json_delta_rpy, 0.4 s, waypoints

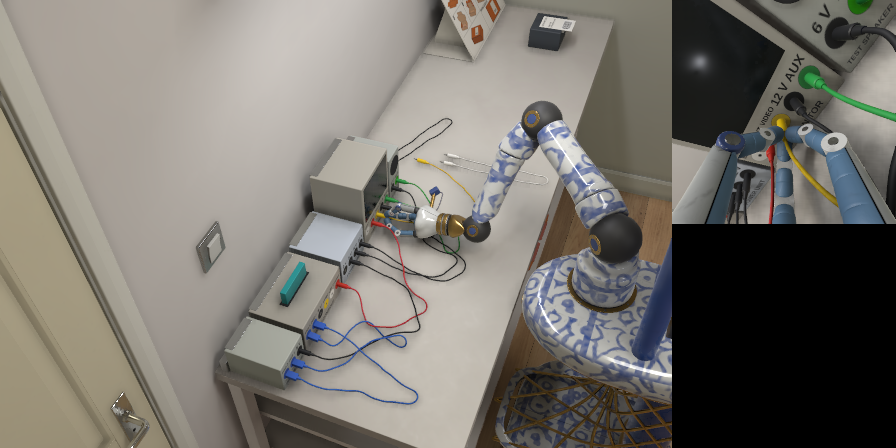R 641 -72 867, 99 1 -17, -17 0 -99, 3, tips 0 -9 144, 8 6 145, -8 5 145. Base. Camera 68 1230 2287, 35 -61 -71, -90 -43 -8

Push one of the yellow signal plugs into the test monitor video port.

{"arm": {"position": {"x": -6.1, "y": -0.5, "z": 5.1}, "rotation": {"roll": -0.2, "pitch": 9.5, "yaw": 0.5}, "grip": 0.20, "thumb": {"thumb_x": 0.0, "thumb_y": -12.2, "thumb_z": 2.8}, "index": {"index_x": 12.7, "index_y": 5.4, "index_z": 1.8}, "middle": {"middle_x": -11.0, "middle_y": 5.0, "middle_z": 2.0}}, "base": {"forward": 0.1, "left": 0.0, "turn_left": 0.0}}
